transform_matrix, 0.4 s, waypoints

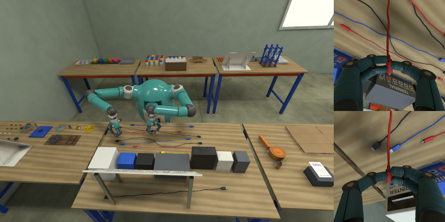R 407 -291 992, 17 -8 -98, 39 92 -1, 6, tips 0 -13 130, 12 10 130, -12 10 131. L 392 38 1019, 4 3 -100, -46 89 1, 5, tips 0 11 129, 12 -11 130, -12 -10 130. Base. Camera 1285 230 1966, -78 -7 -63, -5 100 -4
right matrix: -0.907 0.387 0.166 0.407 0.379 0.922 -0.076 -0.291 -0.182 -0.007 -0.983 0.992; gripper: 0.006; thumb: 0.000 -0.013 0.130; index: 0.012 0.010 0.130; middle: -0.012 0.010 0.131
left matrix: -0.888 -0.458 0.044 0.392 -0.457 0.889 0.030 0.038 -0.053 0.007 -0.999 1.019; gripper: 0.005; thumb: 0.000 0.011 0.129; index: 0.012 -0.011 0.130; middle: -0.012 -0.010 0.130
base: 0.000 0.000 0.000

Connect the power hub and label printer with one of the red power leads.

right matrix: -0.962 0.204 0.182 0.450 0.199 0.979 -0.042 -0.299 -0.186 -0.005 -0.982 0.940; gripper: 0.000; thumb: 0.000 0.010 0.111; index: 0.012 -0.007 0.118; middle: -0.012 -0.010 0.117
left matrix: -0.968 -0.246 0.052 0.444 -0.246 0.969 0.013 -0.012 -0.053 0.000 -0.999 0.956; gripper: 0.000; thumb: 0.000 -0.009 0.112; index: 0.012 0.007 0.118; middle: -0.012 0.008 0.118
